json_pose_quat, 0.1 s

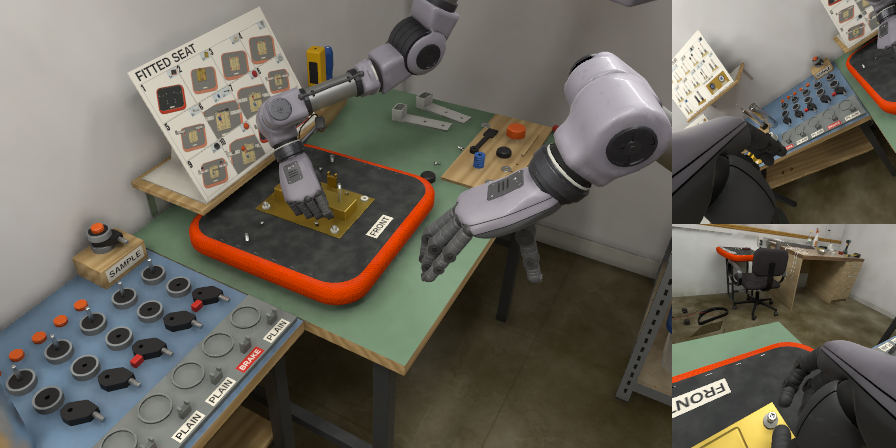R 413 -219 97, -39 10 -91, 37 93 -6, 7, tips 16 31 108, 22 62 110, 5 44 74, -11 40 66, -27 37 59. L 475 325 399, 6 6 -100, -74 67 0, 96, tips 15 12 123, 26 -105 124, 5 -106 125, -16 -106 122, -40 -102 103. Base. Camera 863 733 893, -35 -70 -62, -89 46 -3
{"right": {"position": [0.413, -0.219, 0.097], "rotation": [0.207, -0.189, -0.960, -0.012], "gripper": 0.007, "thumb": [0.016, 0.031, 0.108], "index": [0.022, 0.062, 0.110], "middle": [0.005, 0.044, 0.074], "ring": [-0.011, 0.040, 0.066], "little": [-0.027, 0.037, 0.059]}, "left": {"position": [0.475, 0.325, 0.399], "rotation": [0.039, -0.407, 0.913, 0.017], "gripper": 0.096, "thumb": [0.015, 0.012, 0.123], "index": [0.026, -0.105, 0.124], "middle": [0.005, -0.106, 0.125], "ring": [-0.016, -0.106, 0.122], "little": [-0.040, -0.102, 0.103]}, "base": [0.000, 0.000, 0.000]}

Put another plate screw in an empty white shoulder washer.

{"right": {"position": [0.416, -0.247, 0.113], "rotation": [0.200, -0.268, -0.942, -0.031]}, "left": {"rotation": [0.040, -0.407, 0.913, 0.018]}}
